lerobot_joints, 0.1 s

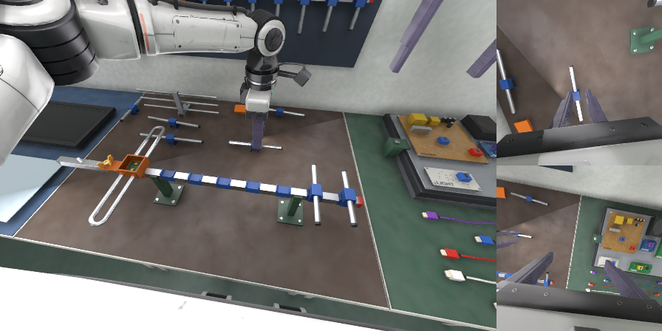R joints 120 32 -100 57 -72 109 -154, 550 -285 273, 0 0 -100, 0 -100 0, 128. L joints 103 9 -109 67 109 -80 -38, 538 36 55, 0 0 -100, -100 5 0, 32. Torso joints 271. Base. Head 8 52. Camera 145 10 434, 61 9 -78, 14 -99 0
{"right_j1.pos": 119.8, "right_j2.pos": 32.4, "right_j3.pos": -99.7, "right_j4.pos": 57.5, "right_j5.pos": -72.1, "right_j6.pos": 108.9, "right_j7.pos": -154.1, "right_grip.pos": 100, "left_j1.pos": 103.3, "left_j2.pos": 8.5, "left_j3.pos": -109.2, "left_j4.pos": 67.4, "left_j5.pos": 109.1, "left_j6.pos": -79.7, "left_j7.pos": -37.7, "left_grip.pos": 25, "t1.pos": 271.3, "forward.pos": 0.0, "left.pos": 0.0, "turn_left.pos": 0.0, "pan.pos": 7.9, "tilt.pos": 51.7}

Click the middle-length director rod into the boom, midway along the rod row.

{"right_j1.pos": 119.8, "right_j2.pos": 32.4, "right_j3.pos": -99.7, "right_j4.pos": 57.5, "right_j5.pos": -72.1, "right_j6.pos": 108.9, "right_j7.pos": -154.1, "right_grip.pos": 100, "left_j1.pos": 102.3, "left_j2.pos": 8.9, "left_j3.pos": -109.4, "left_j4.pos": 65.6, "left_j5.pos": 108.7, "left_j6.pos": -79.6, "left_j7.pos": -38.3, "left_grip.pos": 25, "t1.pos": 271.4, "forward.pos": 0.1, "left.pos": 0.0, "turn_left.pos": 0.0, "pan.pos": 7.9, "tilt.pos": 51.7}
